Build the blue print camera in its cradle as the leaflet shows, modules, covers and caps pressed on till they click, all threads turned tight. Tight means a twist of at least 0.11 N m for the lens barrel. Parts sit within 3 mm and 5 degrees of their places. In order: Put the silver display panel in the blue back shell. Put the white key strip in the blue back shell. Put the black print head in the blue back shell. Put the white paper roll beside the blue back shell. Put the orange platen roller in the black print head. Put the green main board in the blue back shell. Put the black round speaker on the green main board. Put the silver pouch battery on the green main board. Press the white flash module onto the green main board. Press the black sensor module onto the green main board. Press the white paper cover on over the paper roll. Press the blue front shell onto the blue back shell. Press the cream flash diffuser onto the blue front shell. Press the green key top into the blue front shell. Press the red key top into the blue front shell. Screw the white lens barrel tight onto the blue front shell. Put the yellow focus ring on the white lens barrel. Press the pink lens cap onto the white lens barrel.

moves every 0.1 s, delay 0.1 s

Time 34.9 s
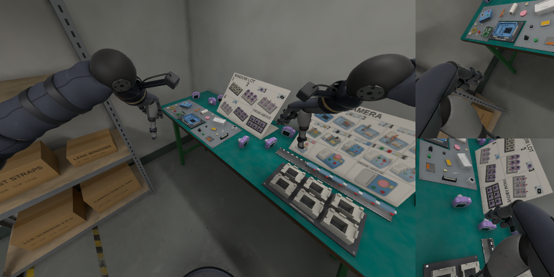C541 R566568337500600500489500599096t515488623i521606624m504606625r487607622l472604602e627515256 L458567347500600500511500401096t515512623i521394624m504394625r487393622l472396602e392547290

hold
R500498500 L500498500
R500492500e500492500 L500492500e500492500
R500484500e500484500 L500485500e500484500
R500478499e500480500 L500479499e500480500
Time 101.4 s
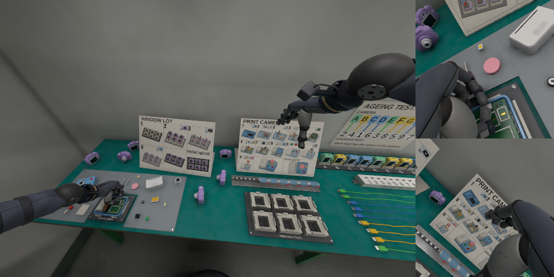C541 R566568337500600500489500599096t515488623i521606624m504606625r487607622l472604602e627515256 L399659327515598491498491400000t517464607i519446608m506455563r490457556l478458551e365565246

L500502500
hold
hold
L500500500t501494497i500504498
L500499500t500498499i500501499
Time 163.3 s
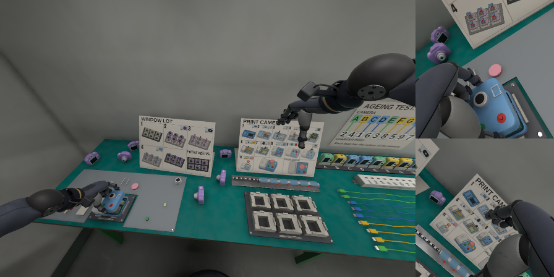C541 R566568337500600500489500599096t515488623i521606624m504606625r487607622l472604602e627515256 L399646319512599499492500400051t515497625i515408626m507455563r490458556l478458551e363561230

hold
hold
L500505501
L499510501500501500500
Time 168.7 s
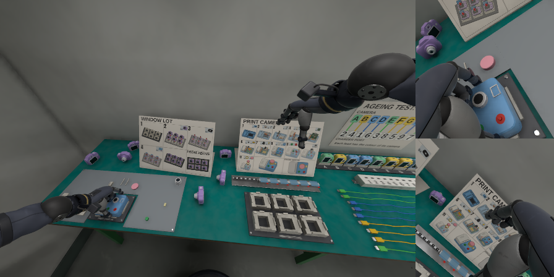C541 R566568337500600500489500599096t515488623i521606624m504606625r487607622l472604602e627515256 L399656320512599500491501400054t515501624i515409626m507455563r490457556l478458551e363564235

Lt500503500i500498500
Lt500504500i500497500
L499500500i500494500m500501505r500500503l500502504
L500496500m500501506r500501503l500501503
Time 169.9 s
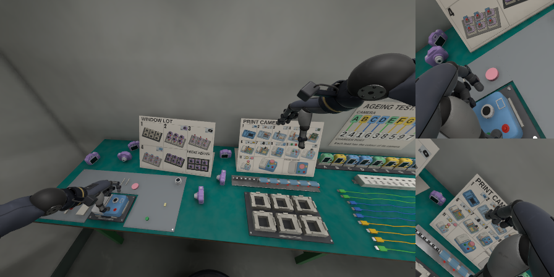C541 R566568337500600500489500599096t515488623i521606624m504606625r487607622l472604602e627515256 L403644320512599499491500400039t515491617i515417617m507456574r490460566l479461559e363561231

L546499503t501487492i502510494
L552500503500499500500t501490497i501509499
L556501503t501489499i501508500e509513538
L557501504t500497498i500504498m500501499r500500499
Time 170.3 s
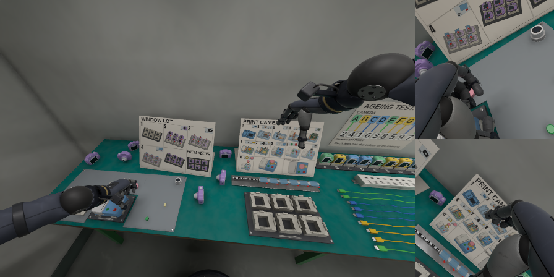C541 R566568337500600500489500599096t515488623i521606624m504606625r487607622l472604602e627515256 L424644321512599499493500400019t517477607i517430608m507456574r490460566l479461559e364565241

L554500504500499500500t499503500i500503500m500501500r499500500
L546505502t500498500i500503500
L537511501t500497499i501507498m500500499r500500499l500500499
L524519501t501499500i500502500m499500500r501500500l500500501
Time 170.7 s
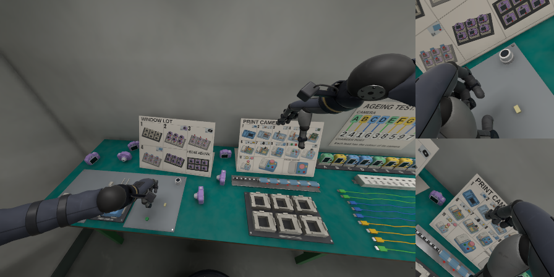C541 R566568337500600500489500599096t515488623i521606624m504606625r487607622l472604602e627515256 L446646323512599499494500400014t517474607i517435608m507457574r490460566l479461559e370573258

R499500500 L513525501t501498499i501503499l500501500
L506524500t501491497i501507497m500500498r500500498l500500499e507511507
L502518500t500499500i500501500m500500501r499500500l501500500
L500510500t500500501i499496502l500500501
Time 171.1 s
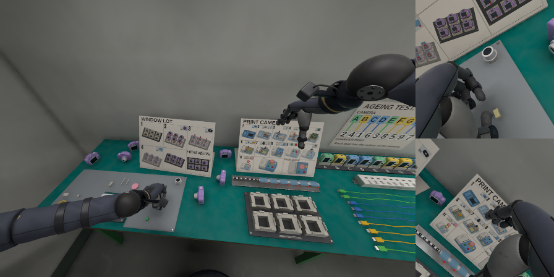C541 R566568337500600500489500599096t515488623i521606624m504606625r487607622l472604602e627515256 L451655323512599499494500400004t518468604i519441605m506457573r490460565l479461559e375580264

R501500499 Li499494503l500500501
Lr500500501
hold
L500501500
L500508500501499500500
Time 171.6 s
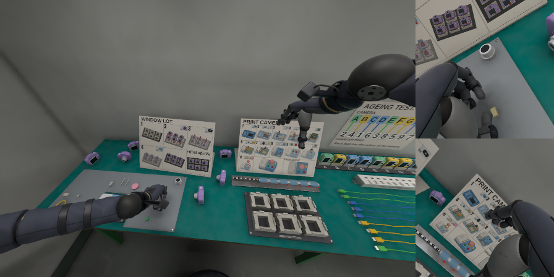C541 R566568337500600500489500599096t515488623i521606624m504606625r487607622l472604602e627515256 L451657323512599499494500400009t517470606i518436608m506457574r490460566l478461560e376581265

L500515499501498500500
L500515499
L500511500
L500508500
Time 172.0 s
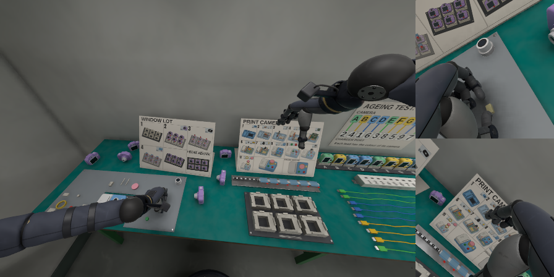C541 R566568337500600500489500599096t515488623i521606624m504606625r487607622l472604602e627515256 L451662323512599500496500400009t517470606i518436608m506457575r490460566l478461560e377584264

L501505500
hold
hold
Lt500496500i500504500
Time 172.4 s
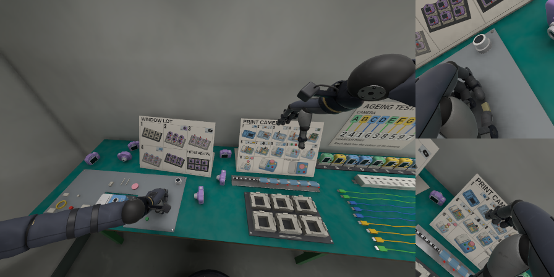C541 R566568337500600500489500599096t515488623i521606624m504606625r487607622l472604602e627515256 L452665323512599500496501400009t517470606i518436608m506457575r490460566l478461560e377586264

Lt500495500i500505500
Li501505500
Li501505500
Li501505500
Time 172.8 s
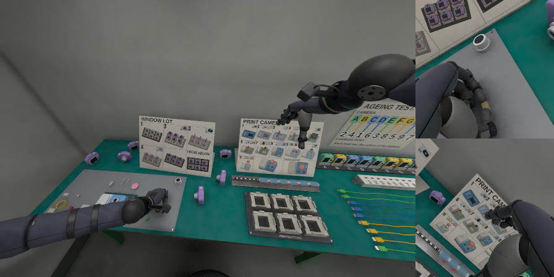C541 R566568337500600500489500599096t515488623i521606624m504606625r487607622l472604602e627515256 L452664323512599500496501400003t518466606i518440608m506457574r490460566l478461560e377586264

Lt500502500i500501499
Lt500499498i500503497m500499499r500500499l501500499
Lt501494496i501506496m500500497r500500497l501500497
Lt501490495i501510495
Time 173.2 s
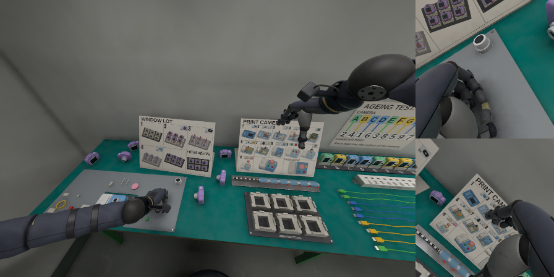C541 R566568337500600500489500599096t515488623i521606624m504606625r487607622l472604602e627515256 L452664323512599500496501400003t517467606i518442607m506457574r490460566l479461559e377586264

L500498500t501491496i502510496m500500497r500500497
L500496500i502510495m500500497r500500497l501500497
L500492500m500500497
L500488499m500500497r500500497
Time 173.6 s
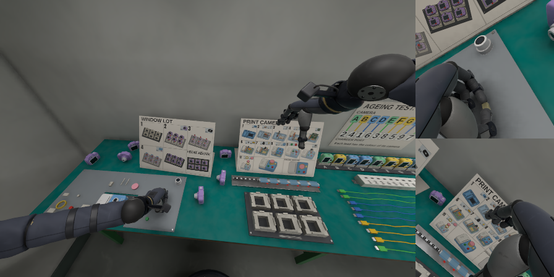C541 R566568337500600500489500599096t515488623i521606624m504606625r487607622l472604602e627515256 L451663323512599500496501400003t518467607i519442608m506457570r490460562l479461556e377585264

L500485500m500500497r500499497l500500498
L500485500
L500491499m500500497r500499497l500499498
L500497500
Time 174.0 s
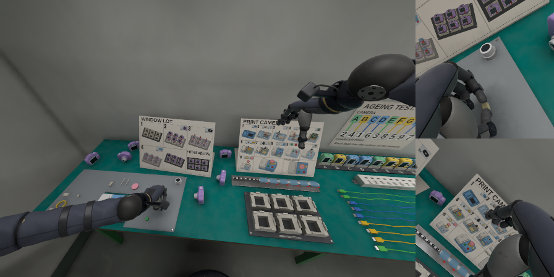C541 R566568337500600500489500599096t515488623i521606624m504606625r487607622l472604602e627515256 L452657323512599500496501400003t518467607i518442608m506457567r490459559l479461553e376583264

hold
Lm500499498r500499499l500499499
L500499500
L500492500e498493502
L499484500m500499499r499499499l500499499
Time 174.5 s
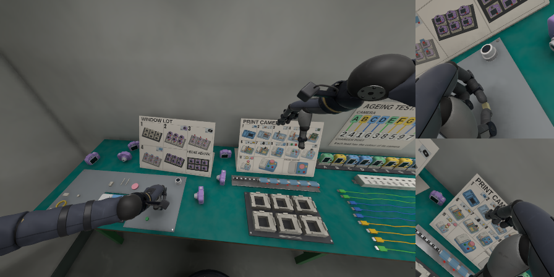C541 R566568337500600500489500599096t515488623i521606624m504606625r487607622l472604602e627515256 L452657323512599500496501400003t518467607i518442608m506456564r490458557l478459552e376582264

L495479500
L489479500
L479486500
L470494500
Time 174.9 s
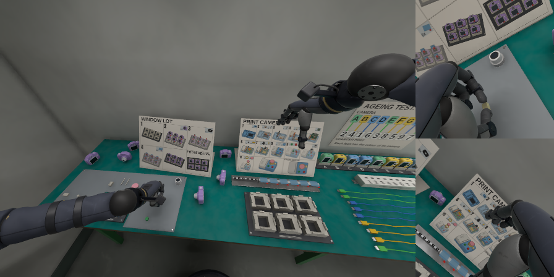C541 R566568337500600500489500599096t515488623i521606624m504606625r487607622l472604602e627515256 L449648323512599500496501400003t518467607i518442608m506455563r490458556l478458551e373577262

L460499500500501500500
L453500500
L450500500
L451500501500501499500e490481472
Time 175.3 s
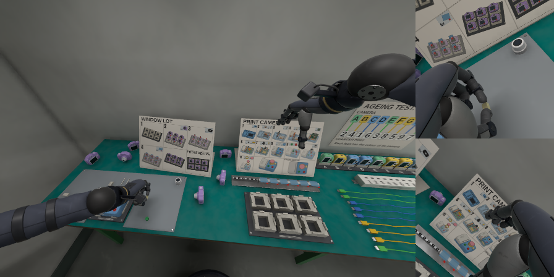C541 R566568337500600500489500599096t515488623i521606624m504606625r487607622l472604602e627515256 L432647323512599500495501400003t518467607i518442608m506455563r490458556l478458551e367570250

L454500501
L458500501
L467503500
L477506500
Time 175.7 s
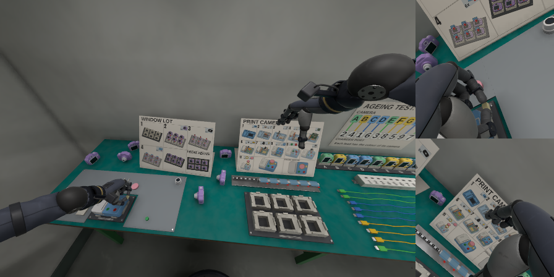C541 R566568337500600500489500599096t515488623i521606624m504606625r487607622l472604602e627515256 L412647323513599500494501400003t518467607i518442608m506455563r490458556l478458551e363564239

L488508500500500501500
L496509500
hold
L500502500
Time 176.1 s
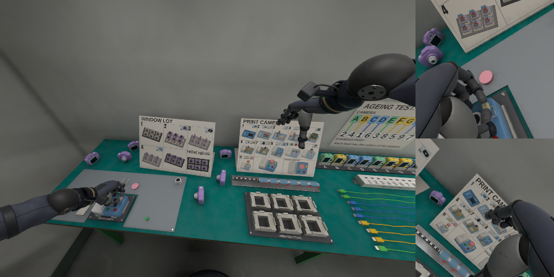C541 R566568337500600500489500599096t515488623i521606624m504606625r487607622l472604602e627515256 L405650323512599500494501400003t518467607i518442608m506455563r490458556l478458551e363564238

hold
hold
L499503499500501500500
L499506498500502500500
L500506499
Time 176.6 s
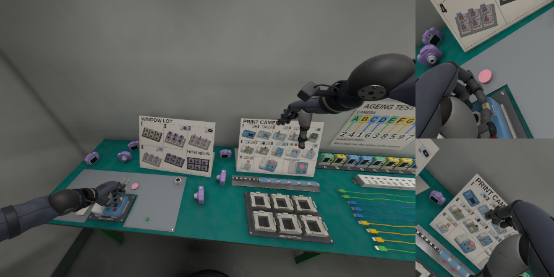C541 R566568337500600500489500599096t515488623i521606624m504606625r487607622l472604602e627515256 L405651323512599500493501400003t518467607i518442608m506455563r490458556l478458551e363564238

L500505500
L500505500
L500506500
L500508499
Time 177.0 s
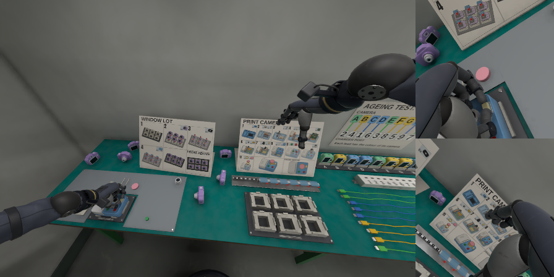C541 R566568337500600500489500599096t515488623i521606624m504606625r487607622l472604602e627515256 L405654323512599500492501400003t518467607i518442608m506455563r490458556l478458551e363565239

L500510499
L500510499
hold
hold
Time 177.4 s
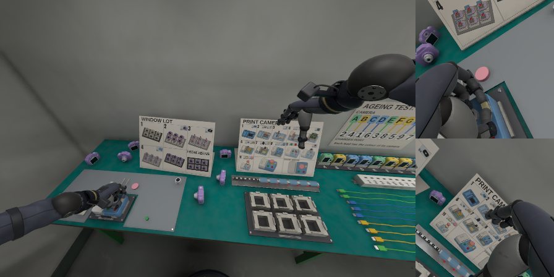C541 R566568337500600500489500599096t515488623i521606624m504606625r487607622l472604602e627515256 L405654323512599501492502400004t518467606i518442607m506455563r490458556l478458551e363565239

hold
L499511500
L499513500
hold
hold
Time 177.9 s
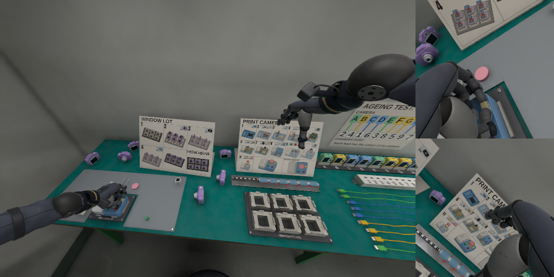C541 R566568337500600500489500599096t515488623i521606624m504606625r487607622l472604602e626515257 L405655324512599501492502400004t518466605i518441607m506455563r490458556l478458551e363565240

hold
L499514499
L499516499
L499516499
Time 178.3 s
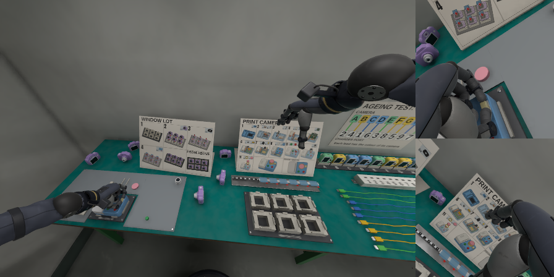C541 R566568337500600500489500599096t515488623i521606624m504606625r487607622l472604602e626515257 L405655324512599501492502400004t518466605i518441607m506455563r490458556l478458551e363566240

hold
hold
L499508499
L499502499t500494498i501508497r500499500
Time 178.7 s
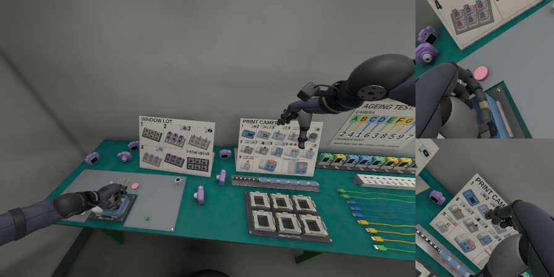C541 R566568337500600500489500599096t515488623i521606624m504606625r487607622l472604602e626515257 L405655324512599501492502400004t518466605i518441607m506455563r490458556l478458551e363566240

L499501499t500498499i500503499r500499500
R498499501 L499501499t500501499i500499499r500501500
Lt500502499i500498499r500501500
R500500500 L499500500
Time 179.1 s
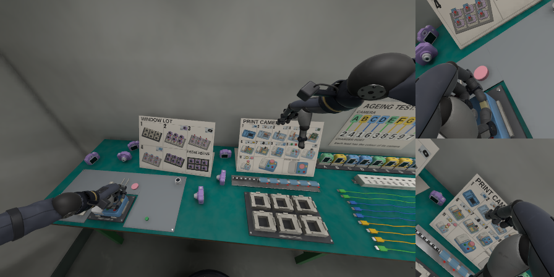C541 R566568337500600500489500599096t515488623i521606624m504606625r487607622l472604602e627515256 L405655323512599500492501400004t518466604i518440607m506455563r490458556l478458551e364565239

L499496500i500499500
L500492500
L500492500t500500501i500499501m500501503r500501502l500501501
L500494500t500502501i500497500m500501506r500501506l501502505
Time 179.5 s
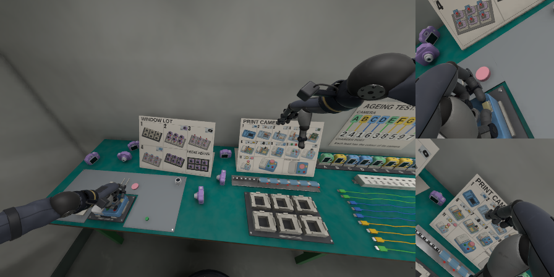C541 R566568337500600500489500599096t515488623i521606624m504606625r487607622l472604602e627514256 L405653323512599500492501400007t518468604i518439607m506455563r490458556l478458551e363565238

L501493499i499497501l500501504
L504492498t499502501m500500506l501502504
L510493496m500500506r500500502l501501504
L518495492i500499500r500500502l501501504
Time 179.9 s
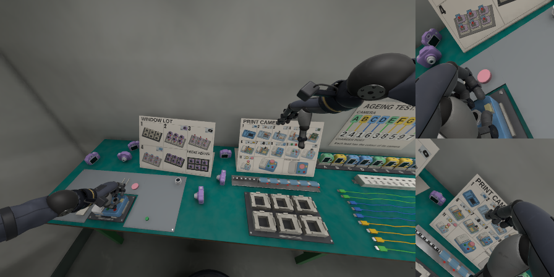C541 R566568337500600500489500599096t515488623i521606624m504606625r487607622l472604602e627515256 L406650322512599500492501400010t518470606i518436608m506456570r490459562l478461556e363564237

L527498487m500500502r500500502
L535500483m500500501r500500502
L540500481r500500502l500500501
L540500480m500500501e503506512
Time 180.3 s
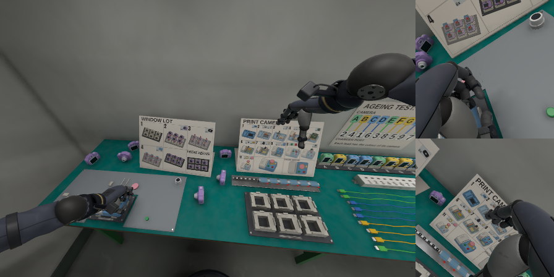C541 R566568337500600500489500599096t515488623i521606624m504606625r487607622l472604602e627515256 L419649316512599500492501400010t517471606i518435608m506456573r490459564l479461559e363565237

L535500483
L528502487
L519510490499501500500
L511516494
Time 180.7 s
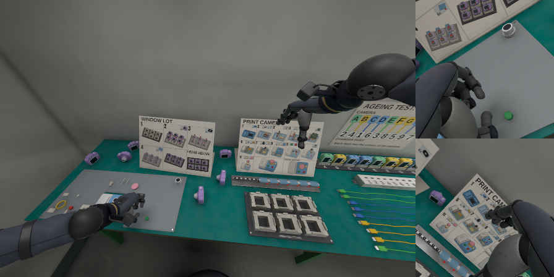C541 R566568337500600500489500599096t515488623i521606624m504606625r487607622l472604602e627515256 L433650309512599500492501400010t517471606i518435608m506456574r490459565l479461560e364568242

L504517497
L501514499
L500508500
hold
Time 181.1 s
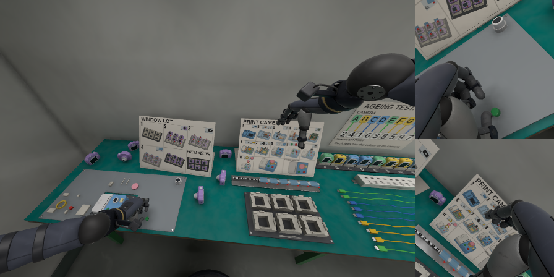C541 R566568337500600500489500599096t515488623i521606624m504606625r487607622l472604602e627515256 L435656308512599499491500400010t517471606i518435608m506456574r490459565l479461560e366572245

hold
L500508500
L500516500
R500500500 L500516500
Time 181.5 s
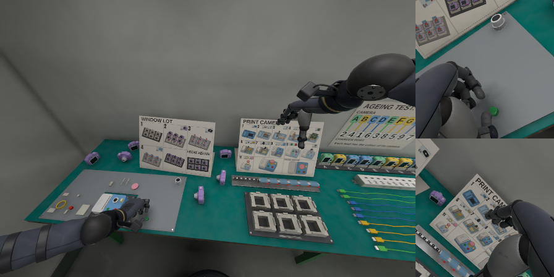C541 R566568337500600500489500599096t515488623i521606624m504606625r487607622l472604602e627515256 L435659308512599499491500400010t517471606i518435608m506456574r490459565l479461560e366573245

L500512500
L500508500
L500504500
L500502500
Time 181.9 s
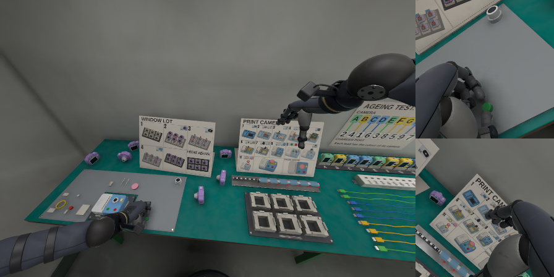C541 R566568337500600500489500599096t515488623i521606624m504606625r487607622l472604602e627515256 L435664308512599499491500400010t517471606i518435608m506456574r490459565l479461560e367576246

hold
hold
Lt500496500i500504500
Lt500495500i500505500
hold
